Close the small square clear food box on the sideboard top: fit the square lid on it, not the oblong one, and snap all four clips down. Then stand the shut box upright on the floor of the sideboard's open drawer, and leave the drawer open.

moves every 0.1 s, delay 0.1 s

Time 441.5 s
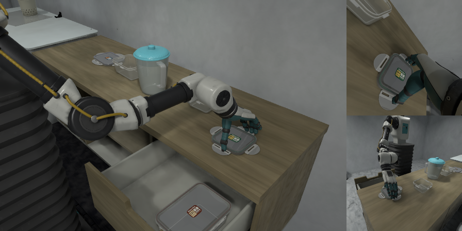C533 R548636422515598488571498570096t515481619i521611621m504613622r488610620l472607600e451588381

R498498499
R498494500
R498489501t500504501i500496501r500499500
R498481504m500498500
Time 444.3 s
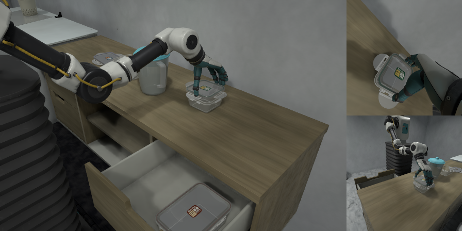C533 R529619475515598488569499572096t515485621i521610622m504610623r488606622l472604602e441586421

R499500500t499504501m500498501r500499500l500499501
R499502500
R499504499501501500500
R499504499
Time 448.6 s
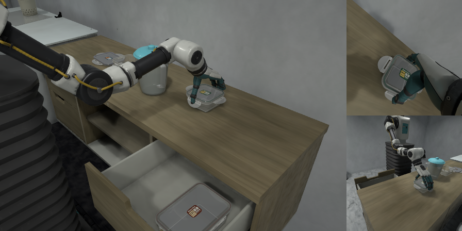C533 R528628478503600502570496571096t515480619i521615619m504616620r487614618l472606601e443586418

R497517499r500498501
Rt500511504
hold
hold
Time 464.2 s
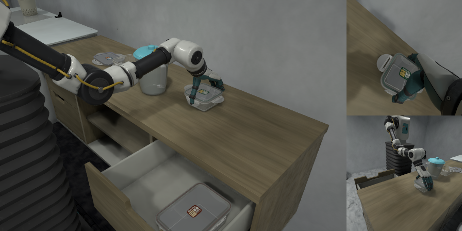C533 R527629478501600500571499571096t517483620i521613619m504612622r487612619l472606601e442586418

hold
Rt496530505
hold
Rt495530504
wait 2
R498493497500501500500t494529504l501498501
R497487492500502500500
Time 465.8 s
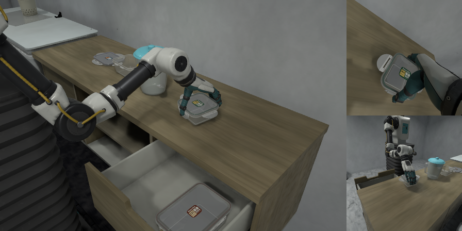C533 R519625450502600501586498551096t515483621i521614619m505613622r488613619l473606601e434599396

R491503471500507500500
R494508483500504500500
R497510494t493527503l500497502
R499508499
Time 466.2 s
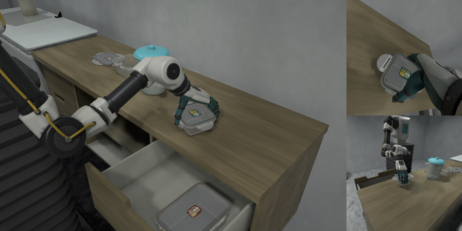C533 R516628439502600501590498543096t515484621i521614619m505613622r488613619l473606601e430601384

R499504501
hold
hold
R500499500
hold
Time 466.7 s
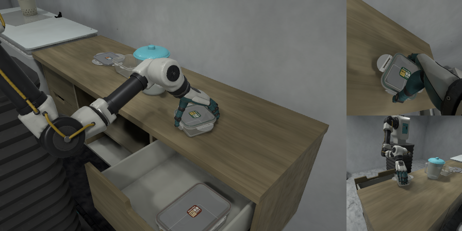C533 R516629439502600501590498543096t514484621i521614619m504613622r488613618l472607601e430602383

hold
hold
Rt494526503m500485503
R499498500500500500500
hold
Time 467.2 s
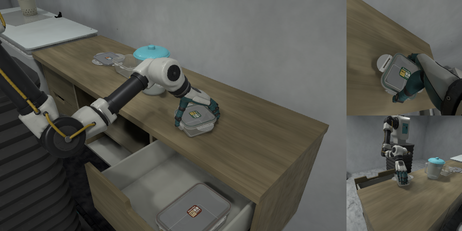C533 R516628439502600501590498543096t514484621i521614619m504613622r488613618l472607601e430601383

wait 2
Rt496519503i500488504m500488502r500494502l500497502
R499499501t498506502i500496502m500496501r500498501l500499501
Rt500499499i500501499m500501499r500501499l500501499
Rt500497498i500503498m500503498r500503498l500502499
Rt500497497i500505496m500505496r500504497l500505497
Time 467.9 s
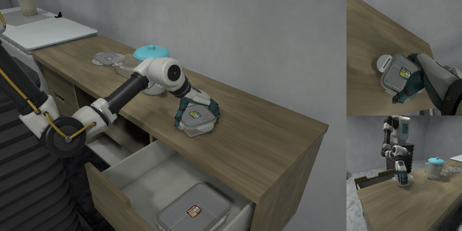C533 R516628439501600501590498543096t514481620i521615618m504614622r487614618l472607601e430601383

Rt500493496i500507495m500507495r500507495l500511491
Rt498494496i500503498m500505496r500504497l500507494
Rt500497498i500499501m500501498l499505496
R499497500m500499500
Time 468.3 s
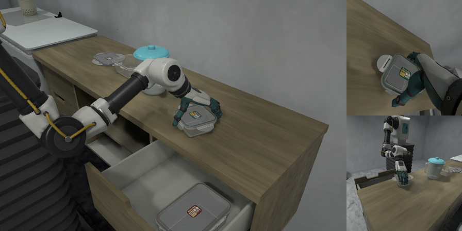C533 R516629439501600501590498543096t514475615i521621614m504621617r487620613l472615594e430601383

R498493500
R498486500t501500500
R498476501500499500500
R498470500500497500500
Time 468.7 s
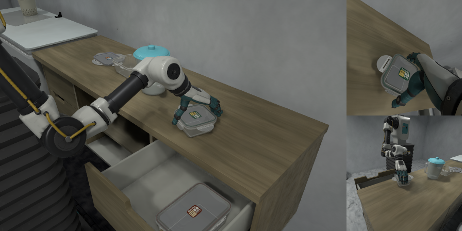C533 R516626439501600501590498543096t515474615i521619616m504620617r487621613l471617592e431601383

R499476500500488500500
R499487499500478500500
R499495499500469500500
R499497499500464500500t500502502i500496503m500495504r500494504l500495504
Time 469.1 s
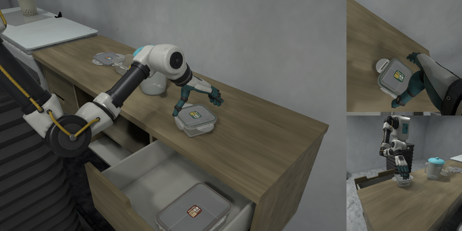C533 R516618439501600501583498556096t515474615i521619616m504620617r487621613l471617592e436599379

R499498499500462500500t500505503
R499498499501461500500i500496503m500495504r500494503l500496504
R498499499501461500500i500496503m500497502l500497502
R498499499501461500500t500502501i500497502
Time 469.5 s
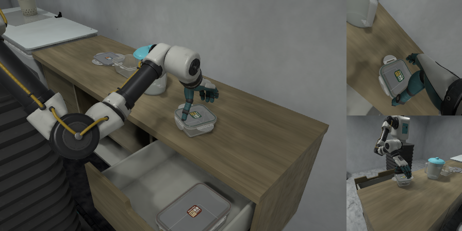C533 R515618439501600501546499589096t515478617i521615619m504615621r487615617l472612596e445592370

R498499500500462500500t500502501m500499500l500499501
R499499500500462500500i500497501m500498500
R499499500500463500500i499500500m500499500
R499499500501467500500i500501500
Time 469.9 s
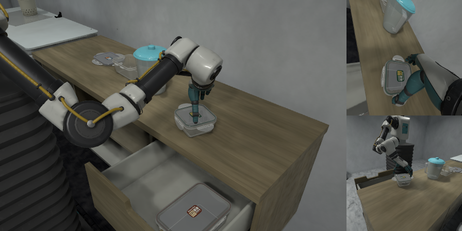C533 R515618438500600501496499600096t515481619i521612621m504613622r487613617l472611598e453585373

R498498500501475500500m500501500
R498498499500482500500
R498498499500490499500
hold
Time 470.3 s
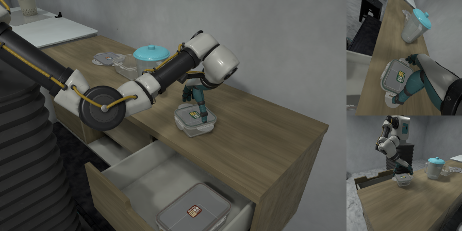C533 R515619438499600502460498592096t515481619i521613621m504613622r487613617l472610598e458581382

hold
hold
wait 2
R499505502499501500500t500501501i500499500m500499500r500499501
R499511504499501501500
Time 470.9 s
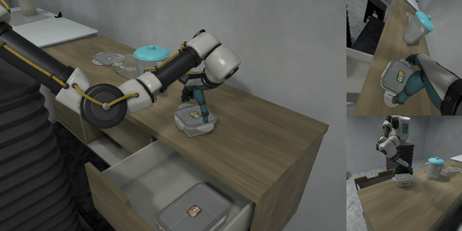C533 R515619438500600502457498590096t515481619i521613621m504613622r487613617l472610598e458581382

R499514505499501501500
R499512504
R498511502
R498510500
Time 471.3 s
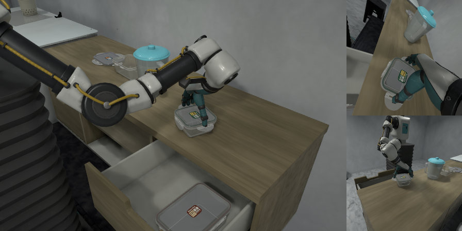C533 R515624439499600501458499591096t515482620i521612621m504612622r488612618l472610598e457582386

R498511499
R498512499
R498514500
R498516499t501504502i500497502m500497502
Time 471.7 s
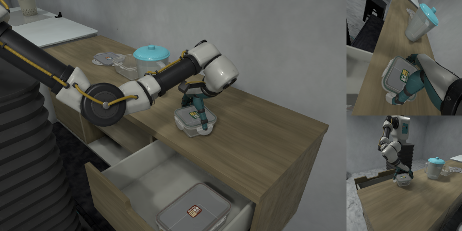C533 R515627440500600501458499591096t515479619i521613620m504614621r487613618l472610598e457582386

R498516499t501506502i500496502
R498516499t501509503m500494502
Rt500511504i500493503r500496502
R498512498t500512504i500492503m500492502
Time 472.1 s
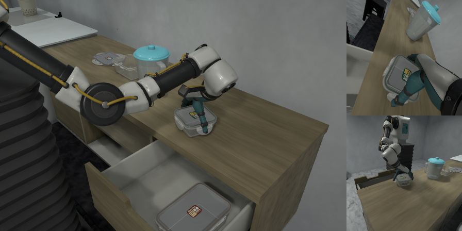C533 R515630440500600502458498591096t516476617i521616619m504617621r487615617l472610598e457583387

Rt500509503m500494501r500497501l500494504
Rt500514505i500490504
Rt500523507i499485506m500491503r500495502
Rt500534507i499479507m500487503
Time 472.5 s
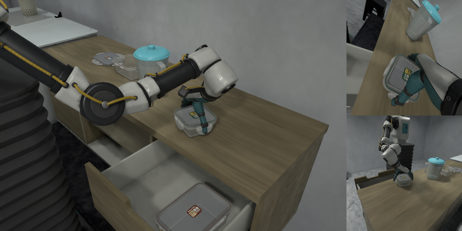C533 R516630440500600502458498591096t516477617i521616619m504617620r487616617l471607600e457583387

Rt500536507i499478507r500494502
Rm500488503
Rt500534507r500496501l501497502
hold
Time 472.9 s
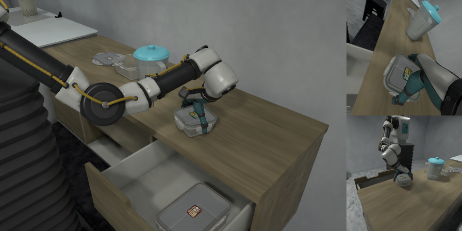C533 R516630440500600502458498591096t515480618i521616619m504611622r487612618l471608600e457583387

hold
Rr500497501l500495503
hold
hold
Rl501497502
hold
hold
Rl501495503
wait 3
R497502500t500534506l500497502
R497494500
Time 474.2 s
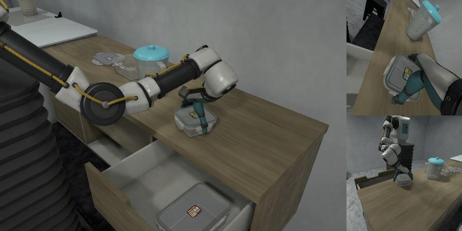C533 R516630439500600502458498591096t516480619i521616619m504612622r487613618l471608600e457582387

R497483500
R496473498
R487469490500497500500t497533505i500477507m501490501l501496502
R476474481500494500500
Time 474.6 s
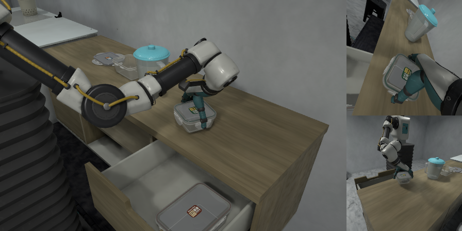C533 R515624439499600501458499591096t518481620i521617618m504613622r487613618l471608600e457582385

R467483471500491500500
R462492466500490500500t495532505i500476508l501498501
R458497464500489500500
R458498464500489500500
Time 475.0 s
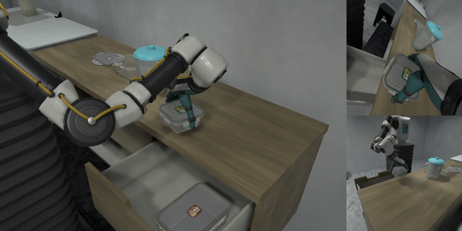C533 R502619428500600500447499585096t517482620i521617618m504613621r487613618l472608599e454583368

R457499464500489501500
R458500464500489501500
R460509467500490501500
R467520473500491501500
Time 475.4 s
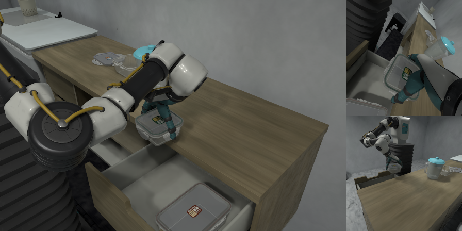C533 R486619414500600500435500576096t517482620i521617618m504613621r487613618l472609599e451572343

R479534483
R490542492
R497548498500499500500
R499549501t495531505m501489502r501495502l500497502
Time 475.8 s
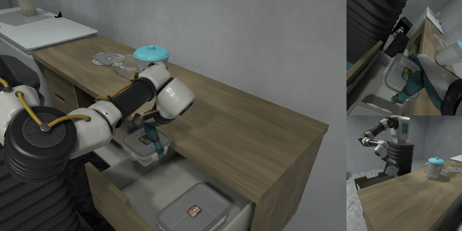C533 R478633408499600500431499572096t516482620i521617618m504613621r487613618l472609599e446570335

R499549501
R499548501
R499548500
R499547500
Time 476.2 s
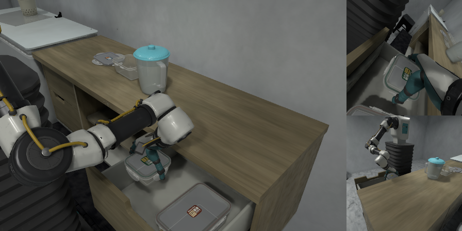C533 R479653408499600500430499571096t515481619i521617618m504613622r488613618l472609599e437586346

R499544500
R500540501
R499532501t498532505
R499523501
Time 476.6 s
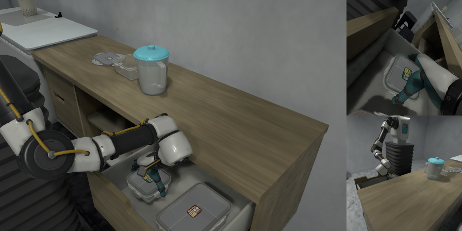C533 R479670408498600500430499571096t515481619i521616619m504613622r488613618l472609599e433595357

R499518500
R499515500
R499509500
Rt499531505i498476507
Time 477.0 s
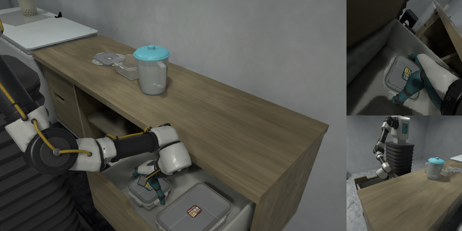C533 R478678408499600500430499572096t515481619i521617618m504613622r488613618l472609599e433597363

hold
hold
R499499501
R499502501
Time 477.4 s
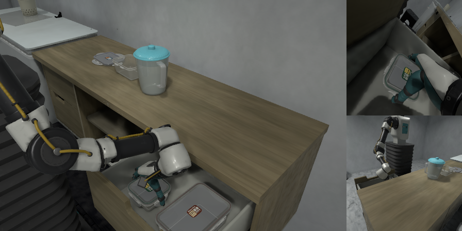C533 R478678407499600500430499571096t517482620i521617618m504613622r488613618l472608599e433597364

R499504501
R499504500
R500503501
R500503501t496530505i500476508l500497502
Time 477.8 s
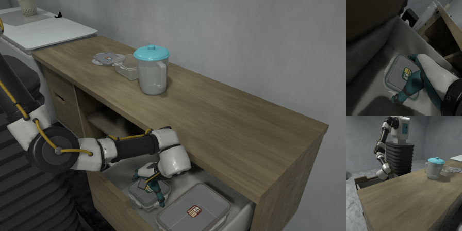C533 R478680407499600500430499572096t517482620i521617618m504613622r488613618l472608599e433598365

R500504501
R499504500
R499504500
R499498500
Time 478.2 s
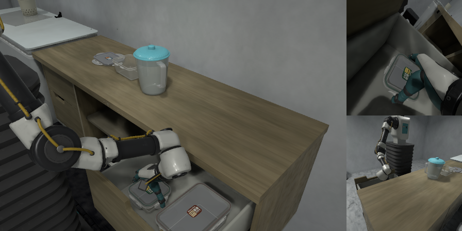C533 R479682408499600500430499572096t516481620i521617618m504613622r488613618l471608599e433598367

hold
hold
hold
hold
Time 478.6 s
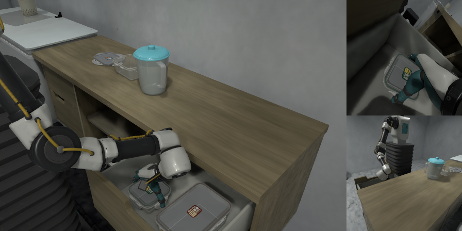C533 R479682408499600500430499572096t516481620i521617618m504613622r488613618l471608599e433598367

hold
Rt497516504i499487505m500494501r500497501l501498501
R499499500t500501500i500499500m500499500r500499500l500499500
Rt500498499i500502499m500502499r500502499l500502499
Rt501497498i500503497m500504497r500504497l500503498
R499498500t504494496i500504496m500506495r500506496l500507494
Rt498495496i500502497l501505496
Rt496497498i500499500m500503499l500504497
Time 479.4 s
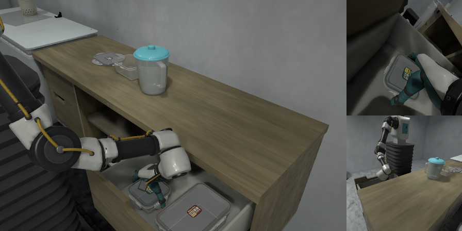C533 R478682408499600500430499572096t519475616i521621614m504618617r487619614l472612597e433598367

Rt496500500i500498502l500504497
R499495500i500498502
R499488500
R500480500
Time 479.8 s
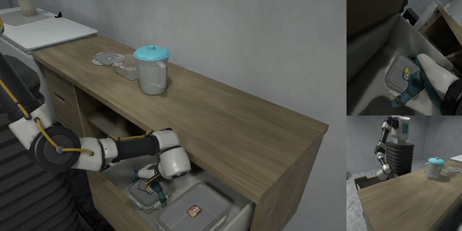C533 R478681408499600500430499572096t515474615i521620615m504620617r487620614l472615594e433598366

R500474501
R500469500
R499463500
R499457501
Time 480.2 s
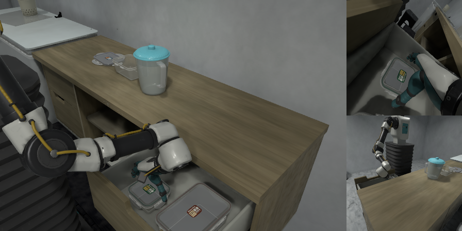C533 R479672408499600500430499572096t515474615i521619616m504620617r487620613l472615594e432596360

R497449503
R492446507501500499500
R483449515502500498500
R475455524503500497500
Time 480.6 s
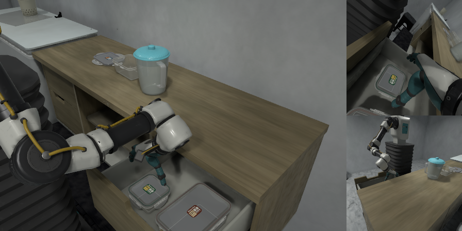C533 R478654408500600500430500571096t515474615i521619616m504620617r487620613l472615594e435589347

R469460530504500497500
R467463532505500496500
R466465533505500496500
R467466533504500496500
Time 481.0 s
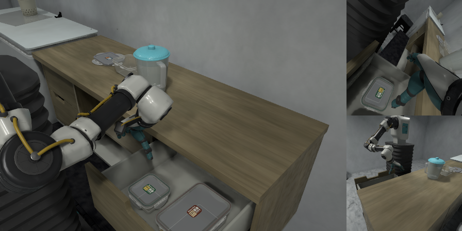C533 R467638419505600505430500571096t515474615i521619616m504620617r487620613l472615594e434585341

R469468531504500496500
R474473526503500497500
R481480519502500498500
R488487513501500498500
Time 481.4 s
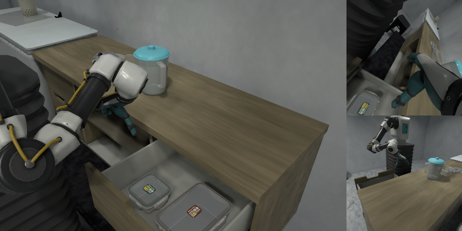C533 R455626431510599511430500571096t515474615i521619616m504620617r487620613l472615594e427593346

R494493507501500499500
hold
hold
hold
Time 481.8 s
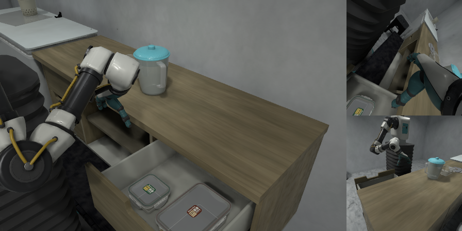C533 R452623434512599512430500571096t515474615i521619616m504620617r487620613l472615594e424596350

hold
hold
R500500502
hold
R500500502
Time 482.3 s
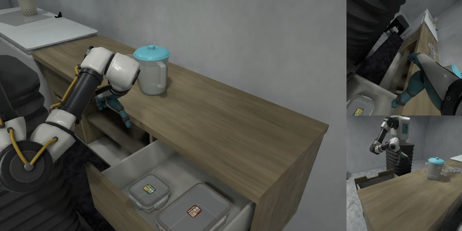C533 R452623434512599512430500571096t515474615i521619616m504620617r487620613l472615594e424596350

hold
hold
hold
hold
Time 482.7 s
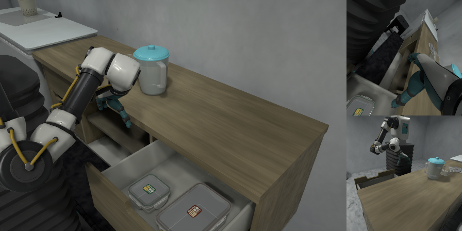C533 R452623434512599512430500571096t515474615i521619616m504620617r487620613l472615594e423596351

hold
hold
hold
hold
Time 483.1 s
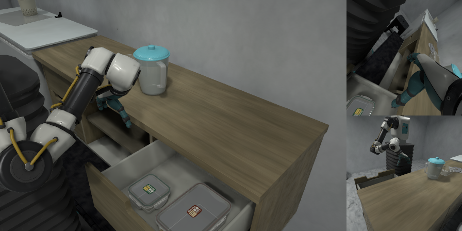C533 R452623434512599512430500571096t515474615i521619616m504620617r487620613l472615594e423596351

hold
hold
hold
hold
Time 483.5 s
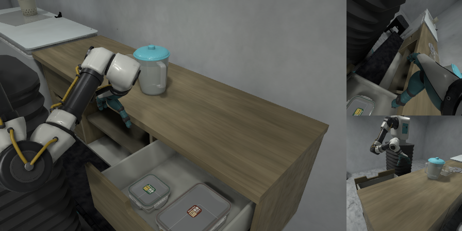C533 R452623434512599512430500571096t515474615i521619616m504620617r487620613l472615594e423596351

done
